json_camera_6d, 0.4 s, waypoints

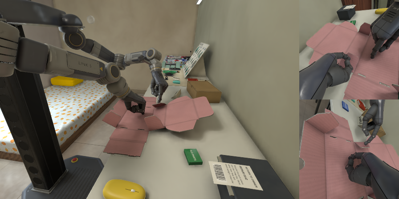R -67 80 659, 3 95 31, 72 -23 66, 0, tips 33 78 95, 29 110 122, 5 40 64, -10 37 58, -22 37 55. L 20 -11 788, -30 92 24, -61 -38 69, 0, tips 33 -78 95, 31 -108 121, 5 -40 64, -10 -37 59, -22 -37 55. Base. Camera 1149, 1 -92 -39
{"right": {"position": [-0.067, 0.080, 0.659], "rotation": [-0.698, -0.201, 0.688, 0.716, -0.235, 0.658], "gripper": 0.000, "thumb": [0.033, 0.078, 0.095], "index": [0.029, 0.110, 0.122], "middle": [0.005, 0.040, 0.064], "ring": [-0.010, 0.037, 0.058], "little": [-0.022, 0.037, 0.055]}, "left": {"position": [0.020, -0.011, 0.788], "rotation": [-0.733, -0.061, -0.677, -0.610, -0.381, 0.695], "gripper": 0.000, "thumb": [0.033, -0.078, 0.095], "index": [0.031, -0.108, 0.121], "middle": [0.005, -0.040, 0.064], "ring": [-0.010, -0.037, 0.059], "little": [-0.022, -0.037, 0.055]}, "base": [0.000, 0.000, 0.000]}

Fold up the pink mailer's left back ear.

{"right": {"position": [-0.068, 0.087, 0.660], "rotation": [-0.699, -0.195, 0.688, 0.715, -0.199, 0.670], "gripper": 0.000, "thumb": [0.033, 0.078, 0.095], "index": [0.030, 0.107, 0.122], "middle": [0.005, 0.040, 0.064], "ring": [-0.010, 0.038, 0.059], "little": [-0.021, 0.037, 0.055]}, "left": {"position": [0.029, 0.016, 0.782], "rotation": [-0.755, -0.011, -0.656, -0.589, -0.428, 0.686], "gripper": 0.000, "thumb": [0.033, -0.078, 0.095], "index": [0.030, -0.109, 0.121], "middle": [0.005, -0.040, 0.064], "ring": [-0.010, -0.037, 0.059], "little": [-0.022, -0.037, 0.055]}, "base": [0.000, 0.000, -0.001]}
